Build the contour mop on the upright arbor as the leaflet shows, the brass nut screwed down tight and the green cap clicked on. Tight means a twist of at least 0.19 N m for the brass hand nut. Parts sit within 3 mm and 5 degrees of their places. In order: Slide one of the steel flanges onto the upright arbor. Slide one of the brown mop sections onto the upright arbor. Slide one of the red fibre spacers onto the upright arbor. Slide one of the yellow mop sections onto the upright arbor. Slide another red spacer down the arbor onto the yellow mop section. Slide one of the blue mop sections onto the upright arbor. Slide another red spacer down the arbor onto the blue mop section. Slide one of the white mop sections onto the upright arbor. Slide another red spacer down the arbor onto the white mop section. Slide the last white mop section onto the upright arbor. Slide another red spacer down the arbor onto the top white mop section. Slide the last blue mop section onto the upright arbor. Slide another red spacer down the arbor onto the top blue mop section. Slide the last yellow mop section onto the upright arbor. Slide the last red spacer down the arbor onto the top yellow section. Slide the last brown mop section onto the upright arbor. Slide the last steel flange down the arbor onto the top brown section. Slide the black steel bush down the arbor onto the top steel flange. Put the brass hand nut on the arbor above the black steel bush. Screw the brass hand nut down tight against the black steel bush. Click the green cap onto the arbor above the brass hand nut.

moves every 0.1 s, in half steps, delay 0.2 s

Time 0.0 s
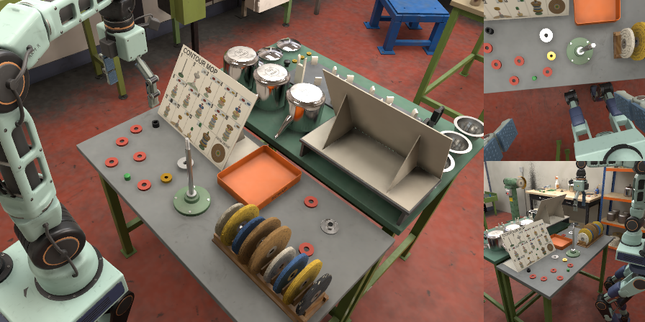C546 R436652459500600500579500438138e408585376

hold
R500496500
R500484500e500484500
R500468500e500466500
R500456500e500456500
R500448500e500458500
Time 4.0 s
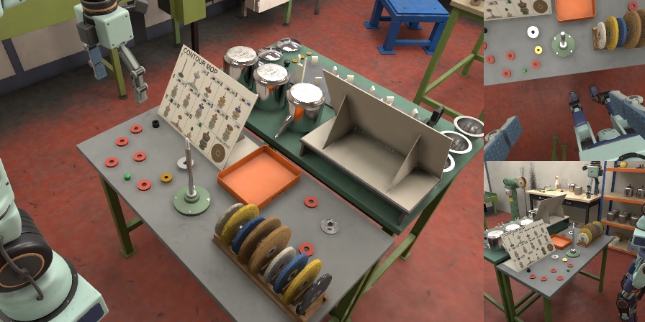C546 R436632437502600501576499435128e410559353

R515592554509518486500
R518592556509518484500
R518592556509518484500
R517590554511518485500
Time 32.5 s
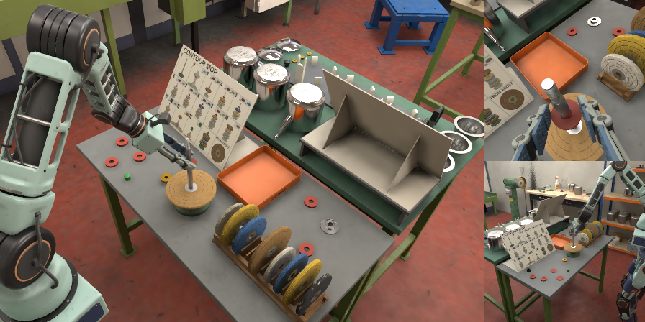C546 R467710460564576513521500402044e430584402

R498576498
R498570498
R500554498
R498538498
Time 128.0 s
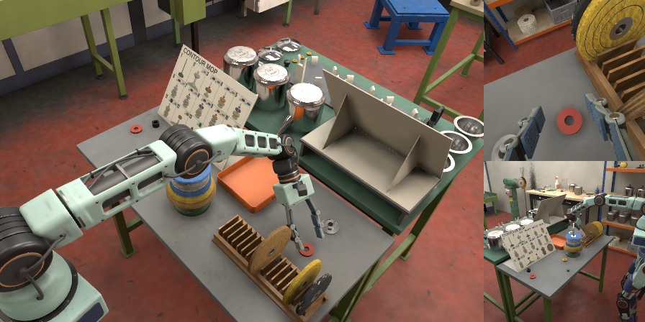C546 R557744415534577446416500446065e474648403

R499526504
R498536502
R498538502
R500534500
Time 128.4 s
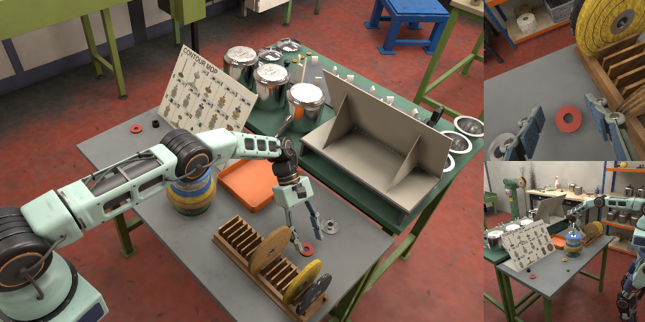C546 R557747416534577446416500446065e474651404

R500524500
R500512500
hold
hold
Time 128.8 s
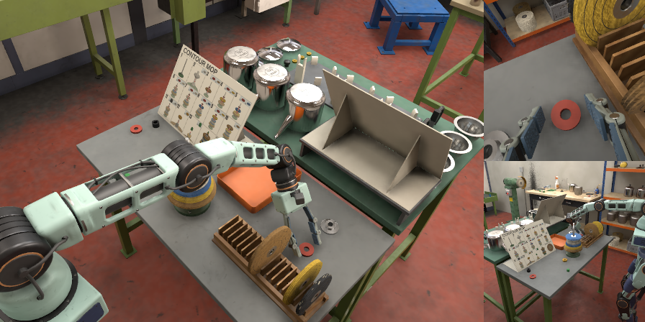C546 R557754416534577446416500446065e474659403

R502500500500500500471
hold
R500500500
hold
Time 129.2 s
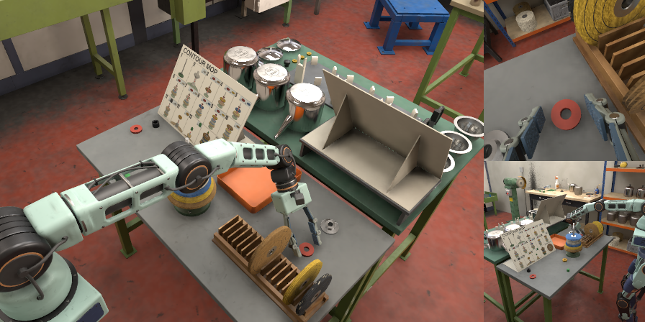C546 R557754416534577446416500446065e473660403

hold
hold
R500496500
R500480500
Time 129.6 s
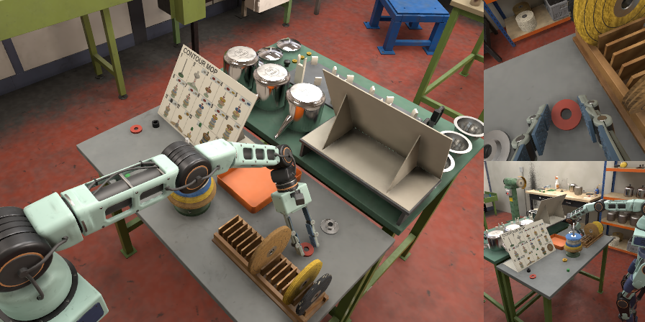C546 R557754416534577446416500446044e473660403

R499462504
R494452520500492500500
R487448537498482502500
R472442553499476504500e481422518
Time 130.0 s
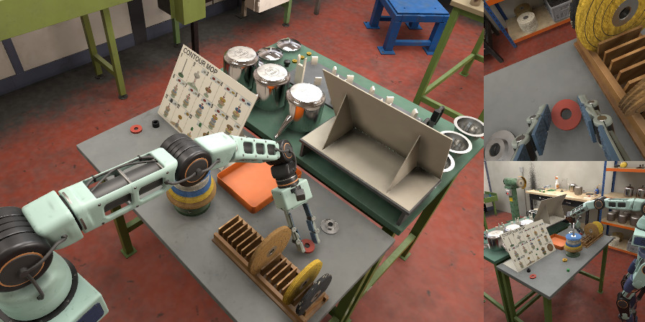C546 R557748417535577446416500445044e474655404

R456436562499476504500e473412516
R439434551500476502500
R429432539500478502500
R425432530500478502500
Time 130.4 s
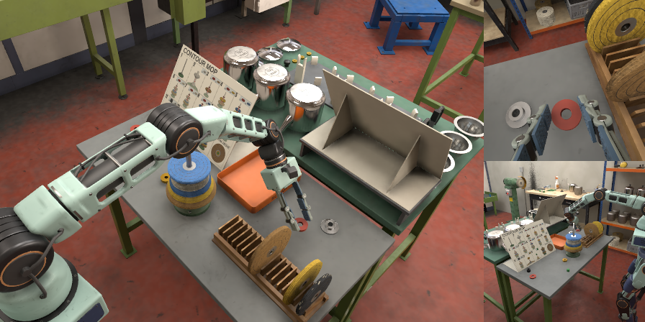C546 R549735428543577453427498431044e469637408

R426434530500480502500
R426434530500480502500
R427432532500478502500
R425432534498478502500e453428481
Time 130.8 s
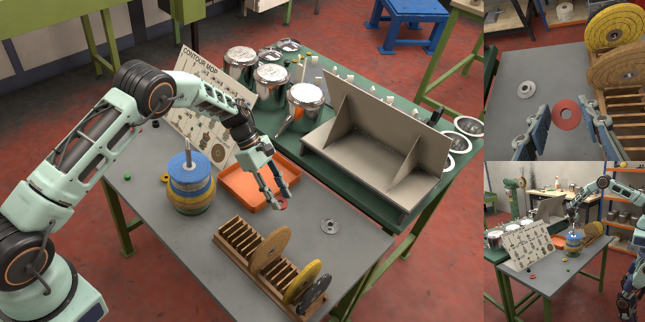C546 R535722435550577461439499421044e457613409

R423434534498478502500
R423436534500478502500
R421436531500478500500
R418438529500478500500
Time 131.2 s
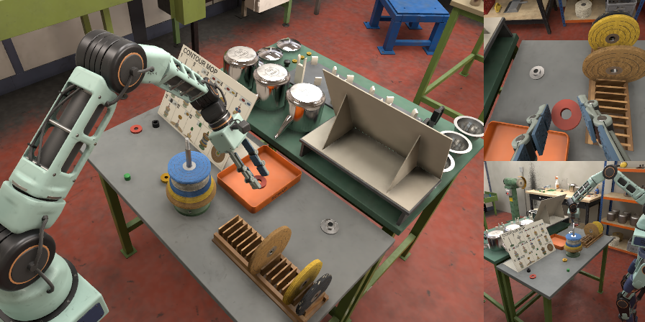C546 R516706443556578472456499410044e446596405

R418440529500476500500
R418442527498476500500
R416444530500476498500
R416446530500476498500
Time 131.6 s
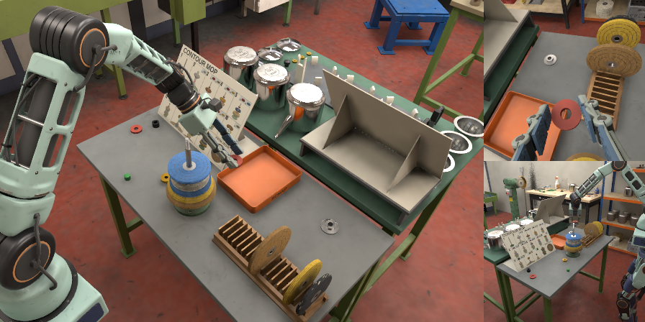C546 R498692449560578483473500404044e434583399

R416450528500476498500
R414460528500476500500e470474472
R418472529500478500500e475482479
R438488525500482498500e480492492
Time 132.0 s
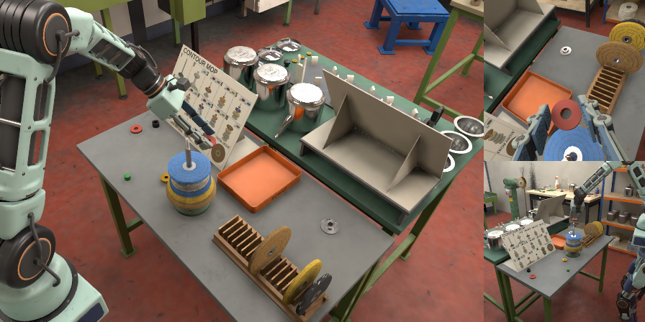C546 R479681455564577495492500400044e423574391

R459502517500488498500
R479506508
hold
R500500500500500502500
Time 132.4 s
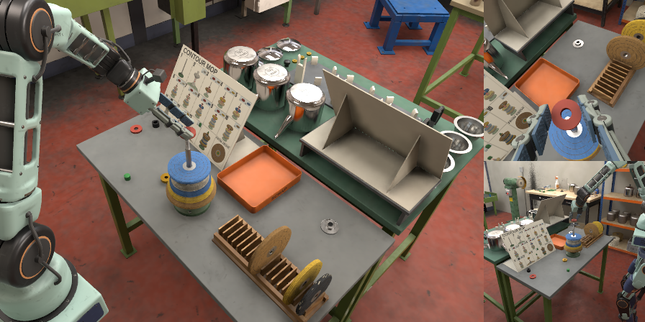C546 R467679460565576503504500400044e419572389

R502500500
hold
hold
hold
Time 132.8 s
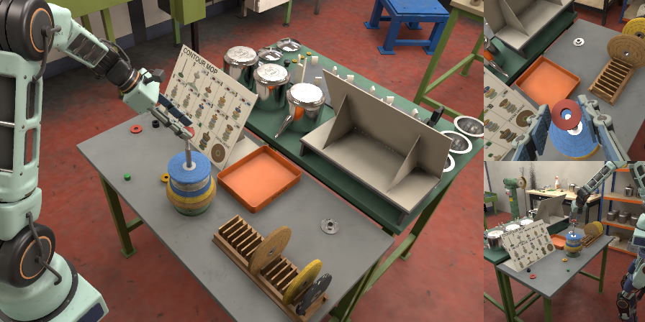C546 R467679460564577503504500400044e418572389

R500512500
R500526502
R500536502
R498538500
R498546500
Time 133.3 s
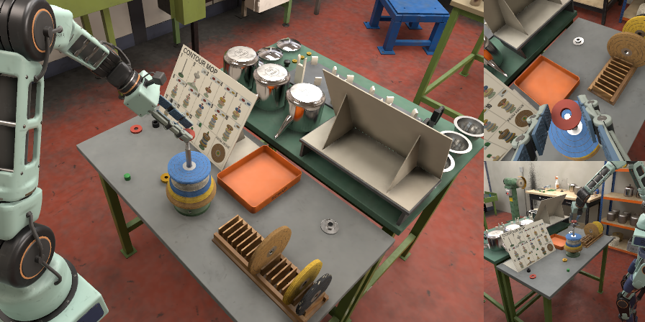C546 R467682460564577503504500400044e419573390

R500554500
R500562500
R500566498
R498568500
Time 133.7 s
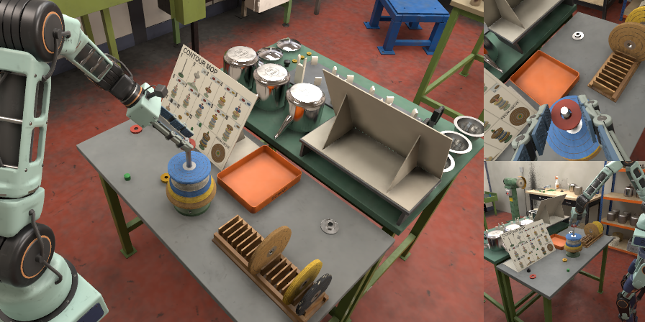C546 R467692460564577502504500400044e419576396

R498564500
R500550500
R500532498
R498516498
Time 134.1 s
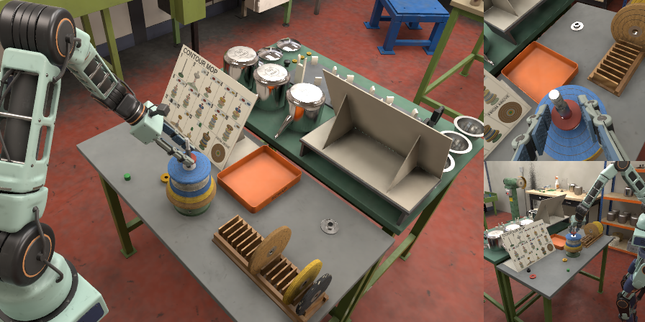C546 R467705460565576502504500400044e420584405

hold
hold
R500500500498500500517
hold
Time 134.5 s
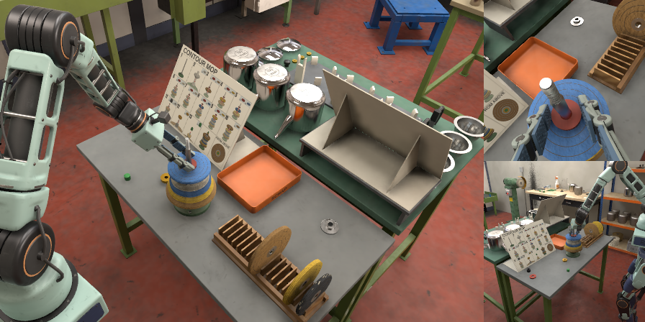C546 R467711460565576503504500400044e419586407

R500500500500500500500
hold
R498498500
R485486499
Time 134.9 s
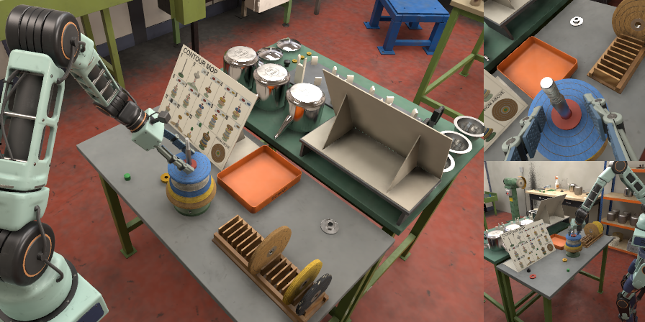C546 R467711460564577502504500400061e420586407

R471474498
R459466490499494504500
R458468476496490509464
R471476447493486514500e509456443
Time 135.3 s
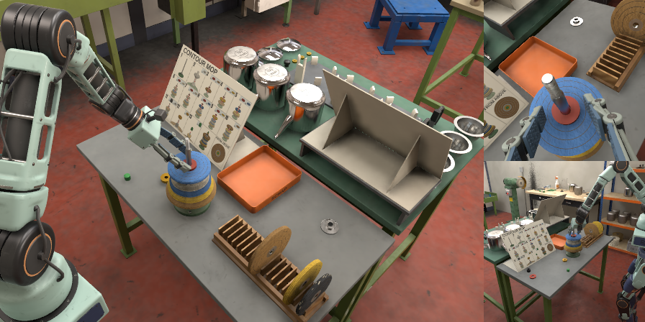C546 R463708460564577503504500400061e418584405

R490488422491482516500e516452429
R523492415491482516500
R550494418491484514500
R569496427491486514500
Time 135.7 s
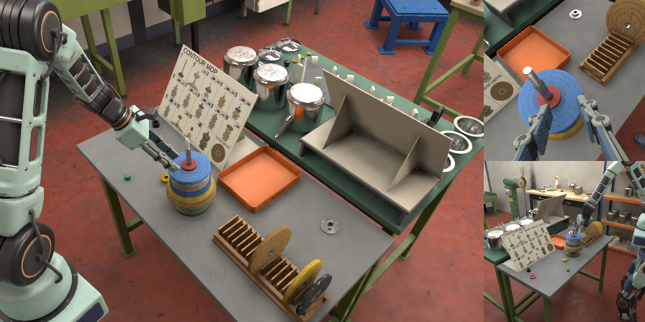C546 R457703452558581505513497401041e419574393

R578498433493488514500
R583496436492490512500
R581496436492490510500
R582498434494488509500
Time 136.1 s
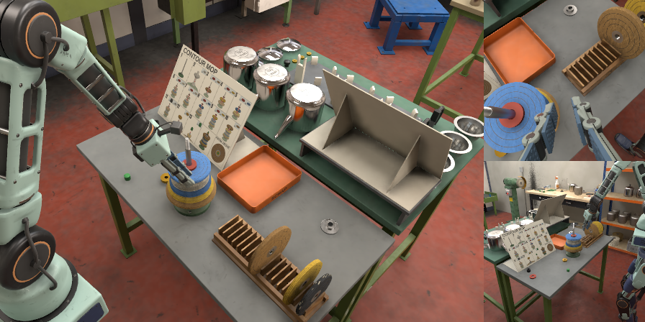C546 R471702433547588507527493404025e424568379

R580498434494488509500
R580500434494488509500
R578502435496486509500
R578504433498486509500
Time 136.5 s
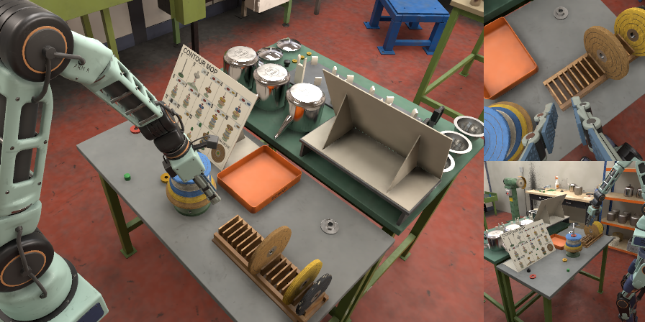C546 R489701418539592506536491407025e432567370

R580506434497486507500
R580508432499486506500e559516441
R576512431501486506500e560520432
R577512429501486504500e559526429
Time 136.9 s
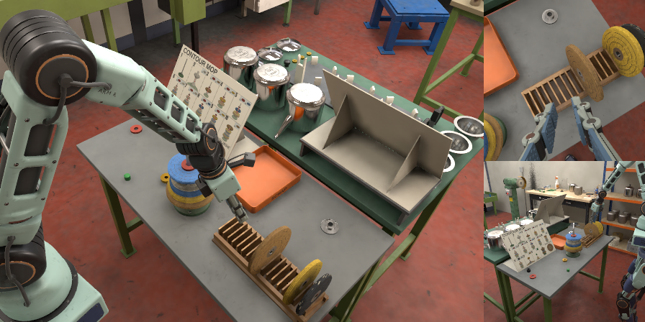C546 R506702404532594508546492412025e443569360

R576516431501486504500e556532427
R576520431501486506500e556538427
R576522433503486504500e554544427
R571524438503486504500
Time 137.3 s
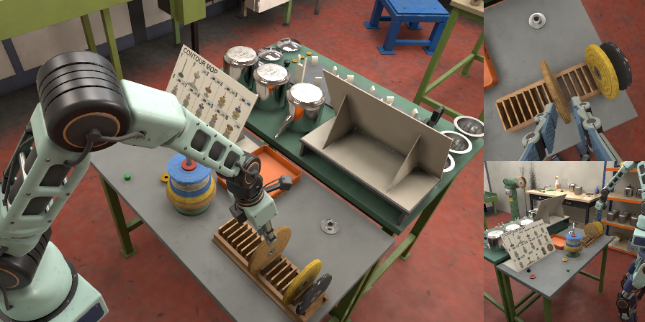C546 R523705389526596511555495417026e456574345

R566526443503486504500
R551526461503488504500
R530524477500492502500
R511514494500496500500
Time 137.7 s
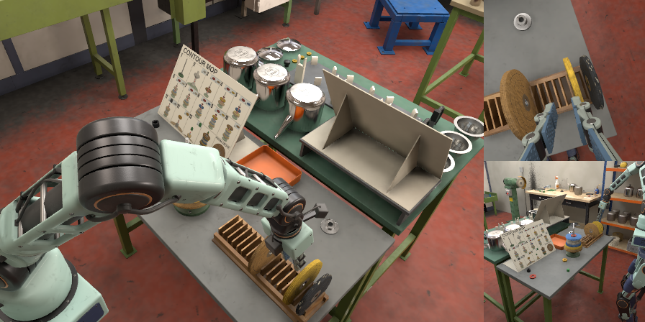C546 R537709377521596515563498422025e468585329

hold
hold
R500500500
R500502500
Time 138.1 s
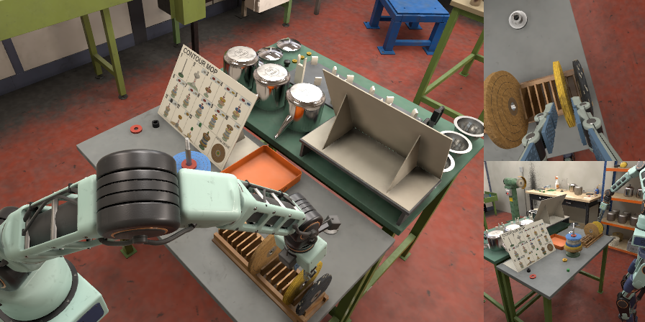C546 R543714373519597517567500426025e472590325

R503514504
R506528507
R508532507
R505528505
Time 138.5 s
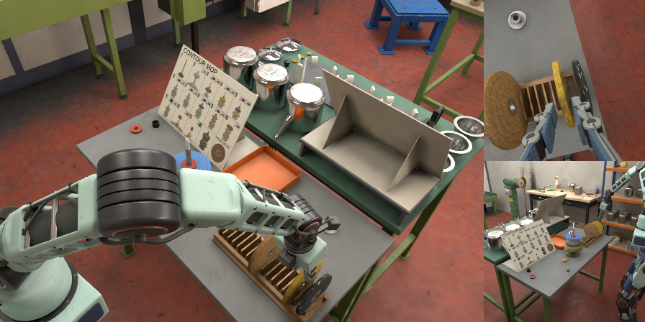C546 R543714373519597517567500426026e472591326

R503516504
hold
hold
R500500498500500500475
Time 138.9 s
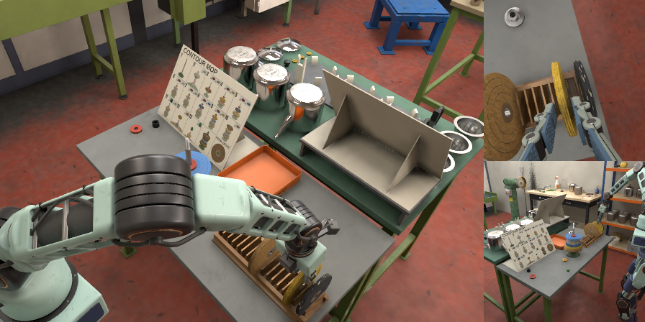C546 R544720374519597517567500426025e476594328

hold
hold
hold
hold
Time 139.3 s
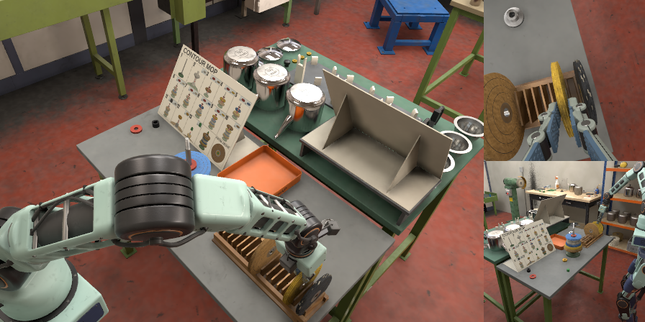C546 R544720374519597517567500426015e475594327

hold
R498496500
R498478500
R500456500
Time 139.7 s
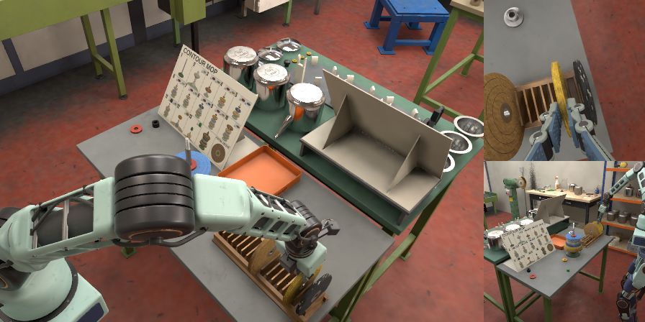C546 R544720374519597517567500426011e475594327

R500430500
R500416502500498498500
R492424510496496493500
R479440519491496486500e450450527
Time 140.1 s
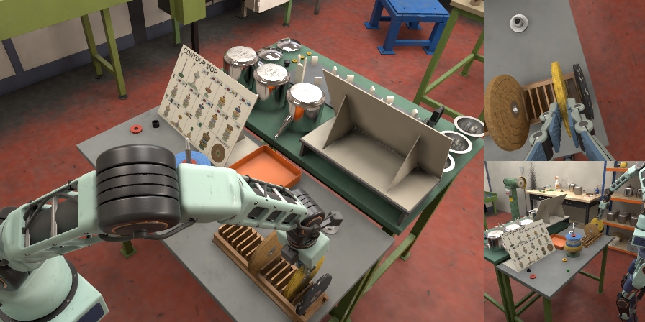C546 R544709374519597517567500426011e471589327

R459450539485492479500e436436556
R442450557482490473500e419430584
R434450567482490471500
R430454568482490471500
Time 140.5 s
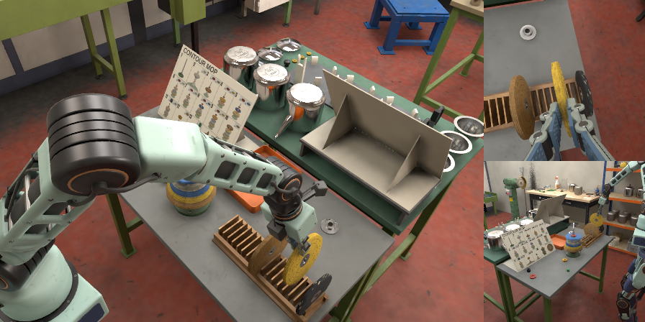C546 R538696380531594511570485430011e460578333

R430456566482490471500
R429460564482490471500
R430468566482490471500
R430476568482490471500
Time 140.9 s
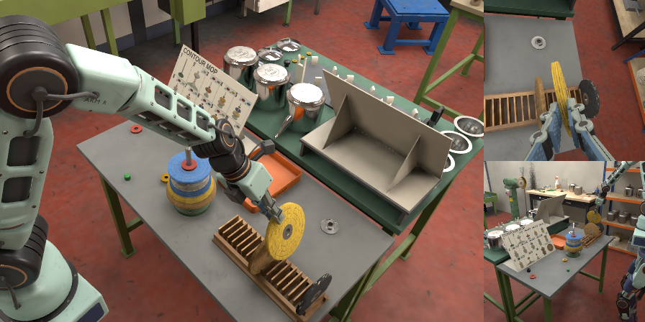C546 R523686394552585501568459439011e439566353

R425482571484488471500
R423490571484488471500e499508543
R421494572484490471500
R423498571484490473500
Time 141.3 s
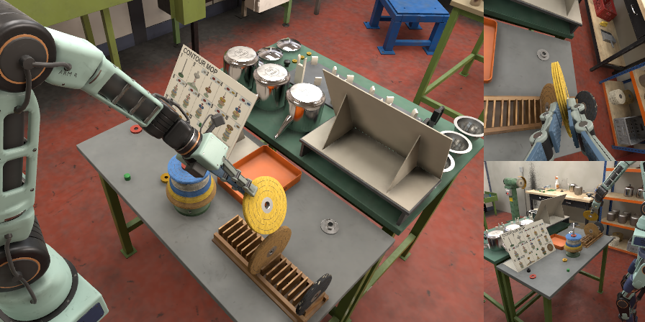C546 R506681409570571496561437452011e429564362

R423500571484490473500
R423500571484490471500
R421502572483488469500
R422504569483488469500
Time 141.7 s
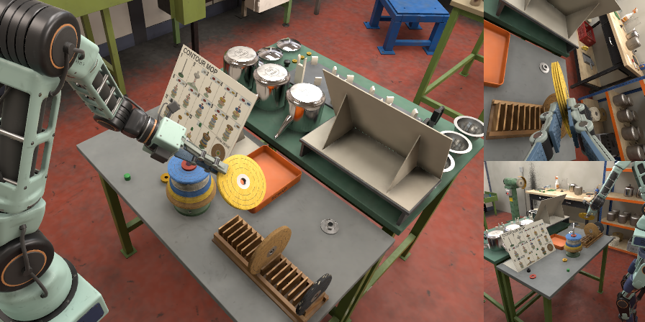C546 R489680425585553494548420465011e431569377

R422504569481488469500e479568604
R422504569481488469500e469574598
R422502569483488469500
R424502569483488469500e431570580
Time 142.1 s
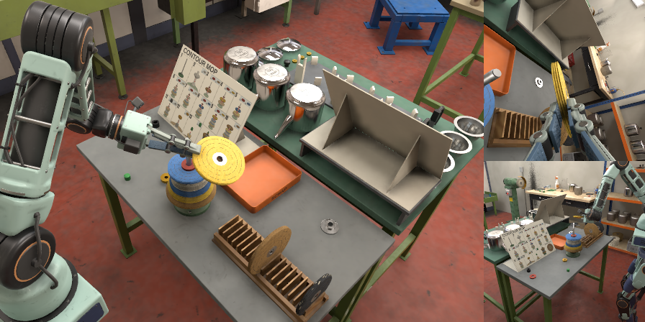C546 R471681440595531496530407481011e429582400

R429506564484490471500e406564567
R435512559484490473500e390558551
R452514543488490480500e409548533
R471516526491492486500e435536520
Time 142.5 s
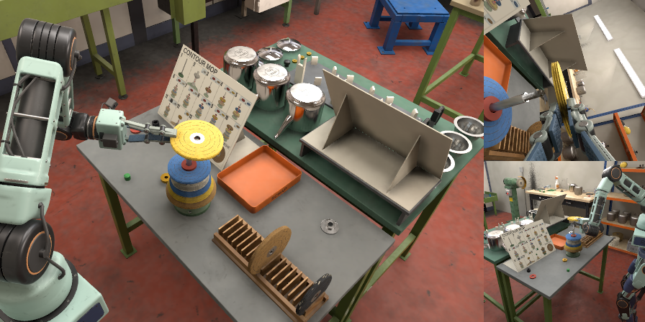C546 R455682455600509500509401495011e413598418

R488512511e467520509
Re490506502
hold
hold
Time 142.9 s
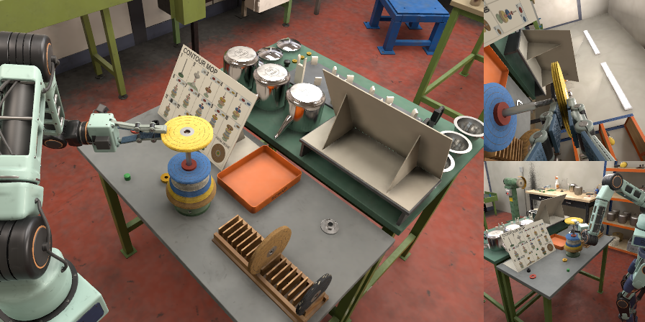C546 R449685460600500504500400500011e399606423

hold
hold
R498512500500500498500e482512504
R496526501501500496500e467526509
R496538501e472534514
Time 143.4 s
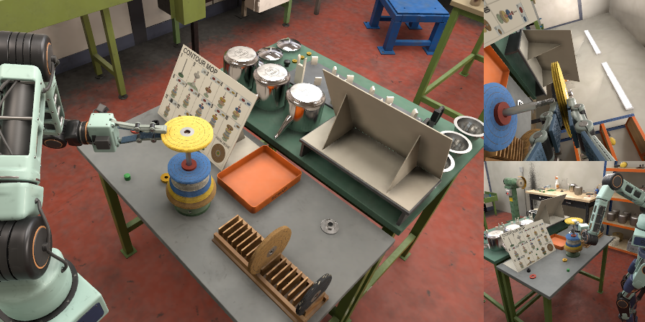C546 R449685460600500504500400500011e399606423

R500548500
R502556500
R500560500
R498564500
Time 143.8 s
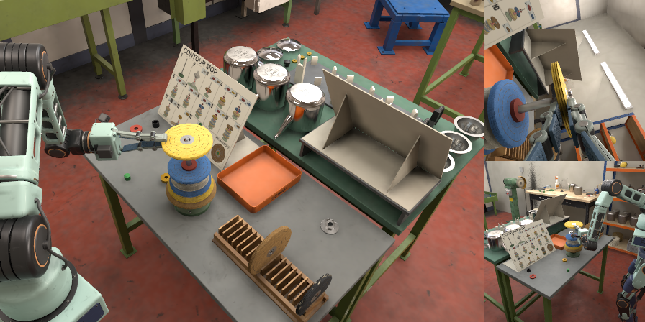C546 R449694460600498504498400500011e394613426

R500568498
R500556498
R500538500
R500518500
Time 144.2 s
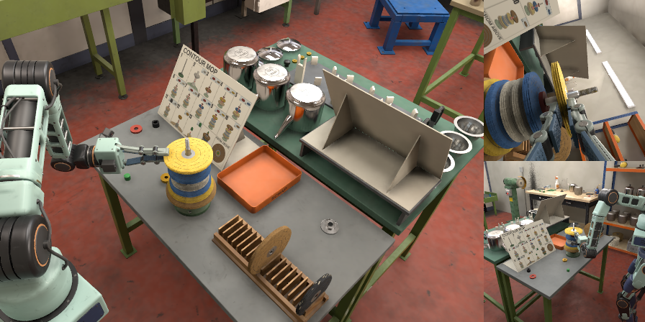C546 R449708460600498504498400500011e392626430

hold
R500500500
hold
R500500500500500500514
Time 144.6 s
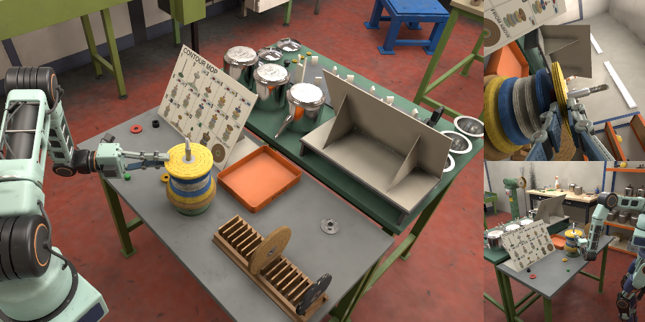C546 R449712460600499504499400500011e392630431

R500496500500500500506
R498494498
R481496498
R461498500500500500500
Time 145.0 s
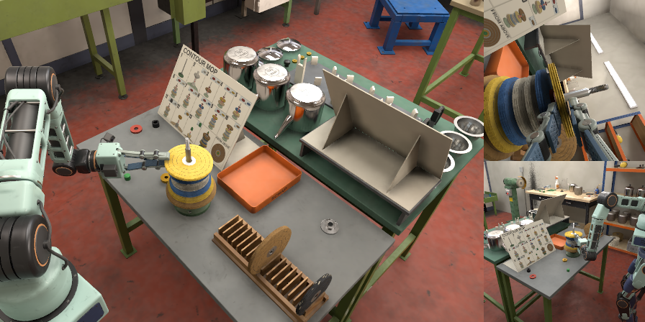C546 R449712460600499504499400500017e392630431

R451500502503500504500e485500497
R454504505506500507540e491496498
R464510524510498516540
R471518547515498523540
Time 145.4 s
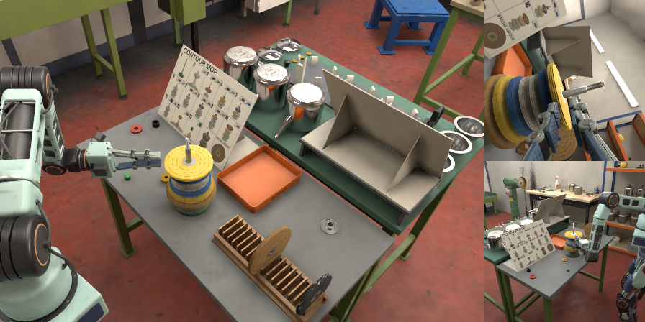C546 R441712460600501504501400498017e389629431

R473524565518498529540
R474528573519496531530
R473526575519496531500
R473526575521496530500
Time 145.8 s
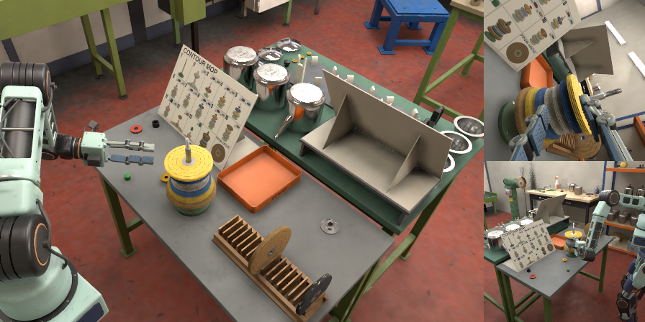C546 R434716471598518507519403487057e390627430

R473526575521494532500
R473528575519494533500
R475526575519496531500e525502503
R473528575519496531500e526508505
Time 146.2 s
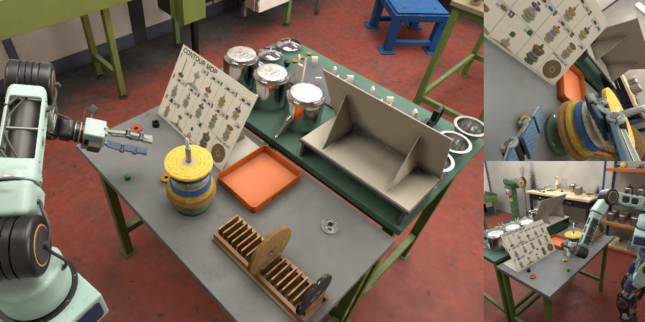C546 R428721487591539514541413474066e392626430

R473528575521494530500
R473528575521494532500
R471528576521494532500
R473526575519496531500
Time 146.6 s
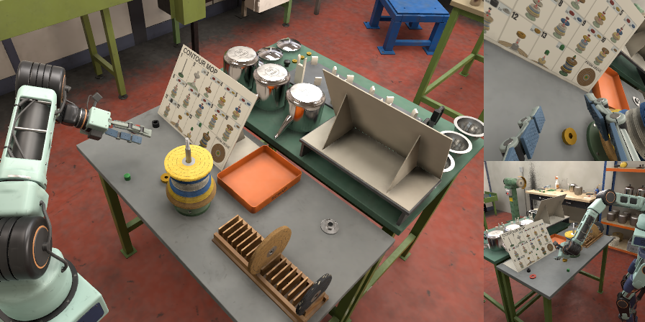C546 R422727504580556523560429463066e397628432

R471526576519496531500
R473528575521494532500
R474528573521494530500
R472528571521494530500
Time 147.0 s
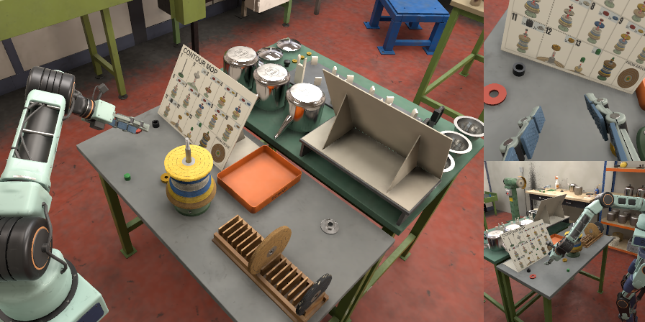C546 R416733521564569533575451456066e400632433

R470528574521494530500e524540507
R473528575521494532500e526546507
R476528570519496531500
R477524558518496529500
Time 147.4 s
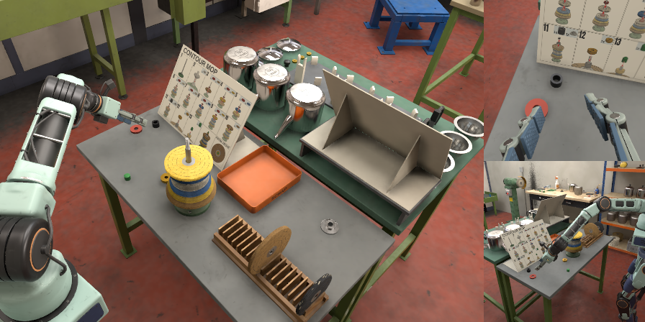C546 R410739537547576546585476453066e404640434

R483520536515496521500
R491516516511496514500
R495508505506498509500
hold
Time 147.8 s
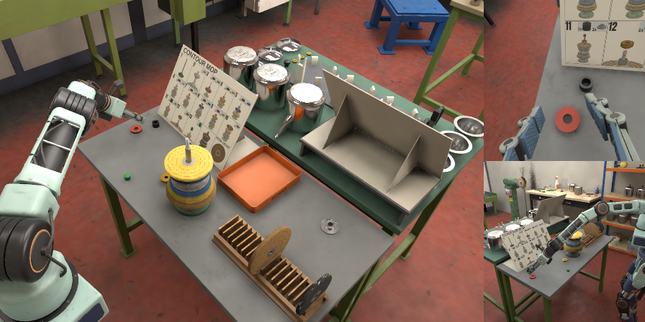C546 R406743547532577555588497453066e407648435

R500500500
R500502500
R500504500
R502514498
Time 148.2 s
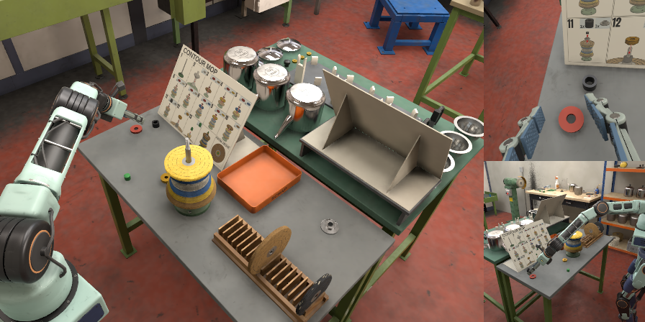C546 R406744548530577557588500453066e408648434

R502524498
R502534498
R502538498
R502532498
